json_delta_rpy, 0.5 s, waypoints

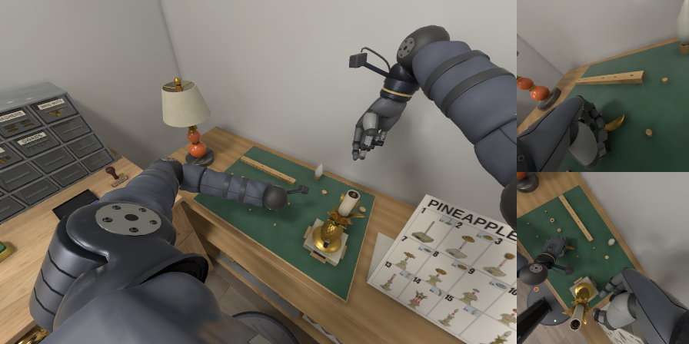R 544 77 321, -67 -21 -72, 64 34 -69, 11, tips 15 28 125, 15 65 125, 7 43 74, -10 40 66, -21 39 59. L 485 297 9, 11 5 -99, -60 -79 -11, 0, tips 17 -36 106, 19 -54 107, 7 -44 68, -10 -41 61, -21 -40 55. Base. Camera 113 51 612, 55 44 -71, 63 -78 0

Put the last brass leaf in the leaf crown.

{"right": {"position": {"x": -0.8, "y": 0.5, "z": 0.1}, "rotation": {"roll": 0.3, "pitch": -0.3, "yaw": 0.6}, "thumb": {"thumb_x": -0.1, "thumb_y": -0.7, "thumb_z": 0.0}, "index": {"index_x": -0.4, "index_y": -0.3, "index_z": -0.4}, "middle": {"middle_x": -0.1, "middle_y": 0.0, "middle_z": 0.1}, "ring": {"ring_x": 0.0, "ring_y": 0.0, "ring_z": 0.1}, "little": {"little_x": 0.3, "little_y": 0.0, "little_z": 0.0}}, "left": {"position": {"x": 0.0, "y": 0.0, "z": 12.0}, "rotation": {"roll": -0.4, "pitch": 0.1, "yaw": 0.3}, "thumb": {"thumb_x": 0.2, "thumb_y": -1.0, "thumb_z": -1.1}, "index": {"index_x": -0.2, "index_y": 1.4, "index_z": -1.0}, "middle": {"middle_x": 0.0, "middle_y": -0.1, "middle_z": 0.0}, "ring": {"ring_x": -0.1, "ring_y": -0.1, "ring_z": 0.1}, "little": {"little_x": 0.3, "little_y": 0.0, "little_z": 0.0}}, "base": {"forward": -0.1, "left": 0.0, "turn_left": 0.0}}
